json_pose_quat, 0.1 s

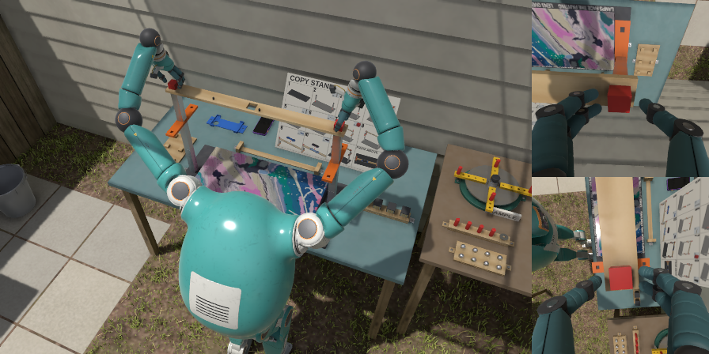R 471 -193 1255, 1 26 -97, 100 -3 0, 51, tips 0 -35 145, 12 33 147, -12 34 146. L 474 504 1252, 25 -1 -97, 1 100 -1, 54, tips 0 35 146, 12 -38 147, -12 -34 147. Base. Camera -724 -465 2346, 59 29 -75, 39 -92 -4
{"right": {"position": [0.471, -0.193, 1.255], "rotation": [0.088, -0.713, -0.690, -0.094], "gripper": 0.051, "thumb": [0.000, -0.035, 0.145], "index": [0.012, 0.033, 0.147], "middle": [-0.012, 0.034, 0.146]}, "left": {"position": [0.474, 0.504, 1.252], "rotation": [0.126, 0.005, 0.992, -0.004], "gripper": 0.054, "thumb": [0.000, 0.035, 0.146], "index": [0.012, -0.038, 0.147], "middle": [-0.012, -0.034, 0.147]}, "base": [0.000, 0.000, 0.000]}

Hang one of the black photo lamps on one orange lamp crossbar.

{"right": {"position": [0.475, -0.222, 1.267], "rotation": [0.075, -0.677, -0.728, -0.077], "gripper": 0.052, "thumb": [0.000, -0.036, 0.145], "index": [0.012, 0.034, 0.147], "middle": [-0.012, 0.035, 0.146]}, "left": {"position": [0.473, 0.503, 1.267], "rotation": [0.132, 0.022, 0.991, -0.005], "gripper": 0.053, "thumb": [0.000, 0.036, 0.146], "index": [0.012, -0.035, 0.147]}}
